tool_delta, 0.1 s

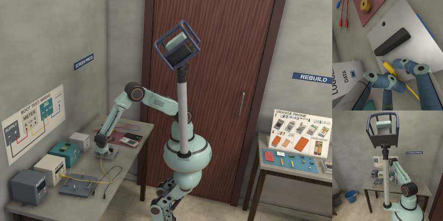R -346 1170 1723, -14 77 62, 17 64 -75, 29, tips 0 26 111, 18 10 146, -18 10 146. Base. Camera 2006, 3 43 90, 100 -8 0

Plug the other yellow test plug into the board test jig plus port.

R500502502500500500502t500500500i501501500m499501500 B500500500
